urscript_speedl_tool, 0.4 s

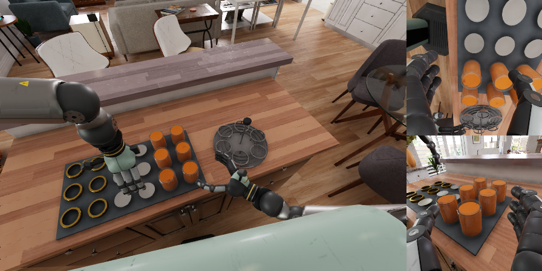R 26 578 273, -83 6 55, 55 0 83, 110, tips 0 -65 146, 23 63 147, 0 63 147, -23 63 147. L -237 527 238, 0 100 -1, -36 1 93, 110, tips 0 65 145, 23 -62 147, 0 -63 147, -23 -63 147. Base. Camera 734, 0 80 59, 100 0 0

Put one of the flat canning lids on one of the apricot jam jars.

speedl(in_tool([-0.185, -0.037, -0.004, 0.00, -0.14, 0.00]), a=5) # right
rq_move(82) # right
set_thumb([0.000, 0.015, 0.001]) # right
set_index([0.000, -0.025, 0.000]) # right
set_middle([0.000, -0.025, 0.000]) # right
set_ring([0.000, -0.025, 0.000]) # right
speedl(in_tool([0.001, -0.007, 0.244, 0.00, 0.00, 0.00]), a=5) # left
rq_move(82) # left
set_thumb([0.000, -0.016, 0.001]) # left
set_index([0.000, 0.024, 0.000]) # left
set_middle([0.000, 0.026, 0.000]) # left
set_ring([0.000, 0.026, 0.000]) # left
set_base([0.000, 0.000, 0.000])
